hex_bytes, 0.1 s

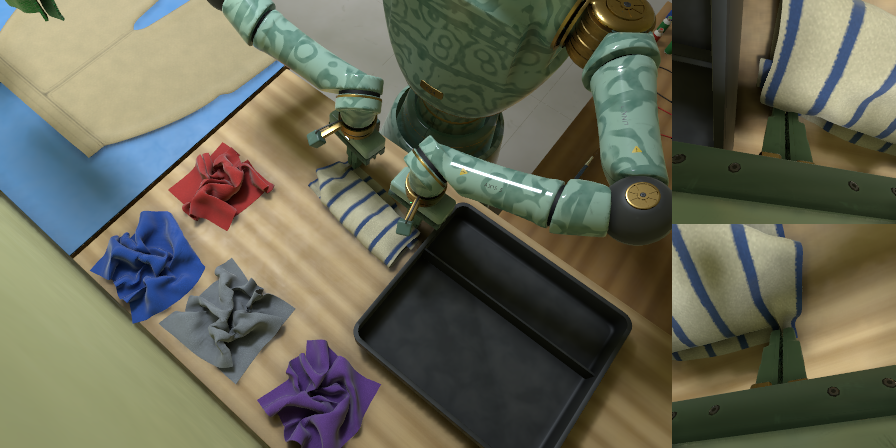R 51 919 555, 1 100 -1, -63 1 77, 2. L 163 919 421, 1 100 -1, -76 1 65, 2. Base. Camera 933, 1 91 41, 100 -1 0

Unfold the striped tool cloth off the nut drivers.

800800800800800800FFF800800800800800800FFF800800800
